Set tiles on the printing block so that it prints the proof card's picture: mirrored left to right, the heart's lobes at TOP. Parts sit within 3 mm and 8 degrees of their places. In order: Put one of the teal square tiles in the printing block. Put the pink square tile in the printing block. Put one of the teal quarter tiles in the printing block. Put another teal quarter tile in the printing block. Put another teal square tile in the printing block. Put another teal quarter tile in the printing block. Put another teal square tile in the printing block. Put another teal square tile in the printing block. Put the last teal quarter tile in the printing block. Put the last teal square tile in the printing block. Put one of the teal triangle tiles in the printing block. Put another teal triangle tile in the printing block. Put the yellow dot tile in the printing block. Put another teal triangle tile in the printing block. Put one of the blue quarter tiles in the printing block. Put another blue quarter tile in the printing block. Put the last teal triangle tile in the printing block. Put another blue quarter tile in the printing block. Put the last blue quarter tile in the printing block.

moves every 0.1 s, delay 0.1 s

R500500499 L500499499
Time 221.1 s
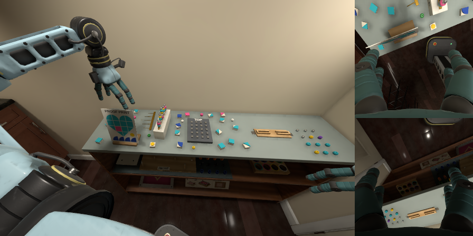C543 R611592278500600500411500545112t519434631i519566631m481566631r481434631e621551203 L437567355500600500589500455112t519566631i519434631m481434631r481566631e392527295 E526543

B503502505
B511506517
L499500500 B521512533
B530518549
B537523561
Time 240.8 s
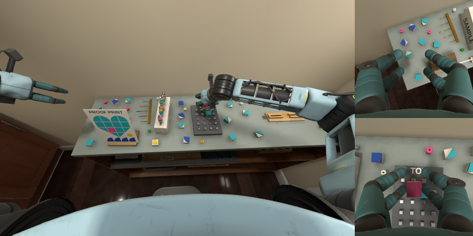C556 R534615356496586551600500508025t519479631i519520631m481522631r481479631e604557293 L393575330516585551595500470036t519526631i519474631m481474631r481526631e373531226 E497556

R515517476e511500487
R508513487r500502500e505500494
Rm500497500
hold
hold
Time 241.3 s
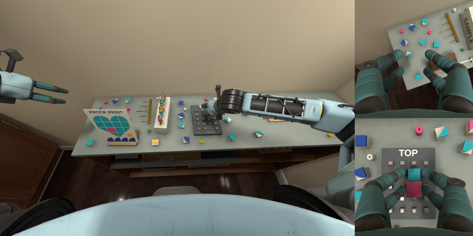C556 R540620347498586551600500504025t519479631i519520631m481522631r481479631e609558287 L393575330516585551595500470036t519526631i519474631m481474631r481526631e373531226 E497556

hold
R501504498
R501508498
R501512498
R501513499r500503500
R501512500
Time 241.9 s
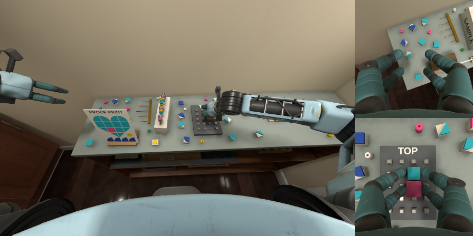C556 R540622346498586550600500504025t519479631i519520631m481521631r481478631e609559287 L393575330516585551595500470036t519526631i519474631m481474631r481526631e373531226 E497556

R501510501m500497499
R500509501r500503499
R500509500
R500508499
R501505499
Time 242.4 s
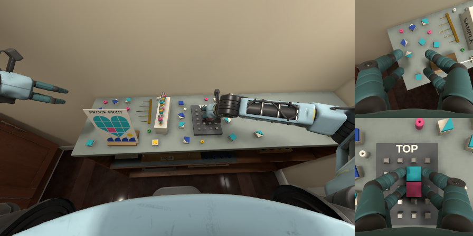C556 R540627347498586550600500504025t519479631i519520631m481521631r481479632e609560287 L393575330516585551595500470036t519526631i519474631m481474631r481526631e373531226 E497556

hold
hold
hold
Rt500495500i500506500m500503499r500498499
Rm500504499r500497499
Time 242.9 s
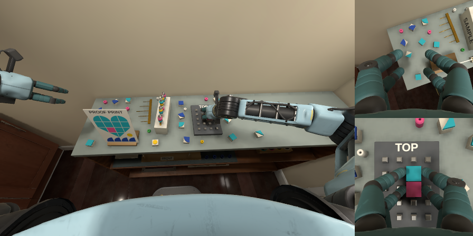C556 R541628347498586550600500504025t519479631i519520631m481521631r481479631e608561287 L393575330516585551595500470036t519526631i519474631m481474631r481526631e373531226 E497556

Rm500505499r500497499
Rm500505500r500497499
R501498499r500497500
R501493499m500505501r500496500
R502485499500501500500m500505501r500496501
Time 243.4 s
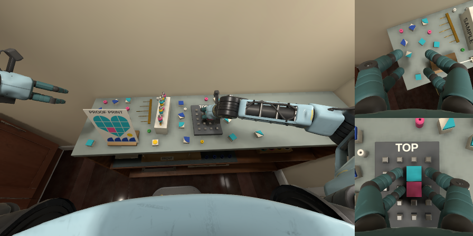C556 R541628347498586550600500504036t519474631i519526631m481524630r481476630e609561287 L393575330516585551595500470036t519526631i519474631m481474631r481526631e373531226 E497556

R505474500m500503501r500498501
R512466502499502500500m500500501r500500501
R529466506497505500500m500499500
R548471511495509500500e517482480
R564480514494512500500m500499500e520484474
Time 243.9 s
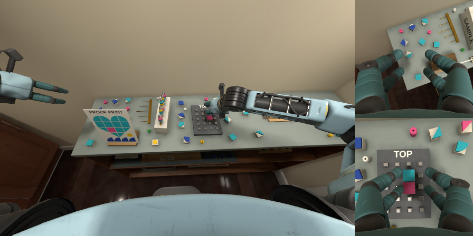C556 R545618348500587549600500501036t519474631i519526631m481527631r481473631e611558285 L393575330516585551595500470036t519526631i519474631m481474631r481526631e373531226 E497556

R572489517494513500500e518487474
R575497517493513501500e516490475
R576503517493513501500
R576509516493514501500
R573514516494513501500
